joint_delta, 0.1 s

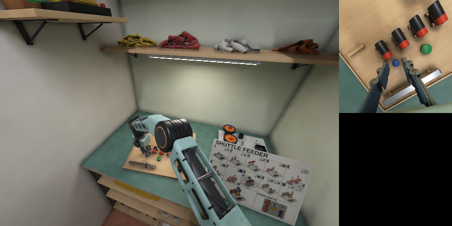R joints -45 66 15 58 -25 55 74, 475 503 52, 14 -3 -99, -18 -98 0, 36. Torso joints 401. Base. Camera 4 165 756, 78 28 -56, 33 -94 0

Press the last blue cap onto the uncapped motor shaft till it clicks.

R504514510497483492509500 T499 B500500500
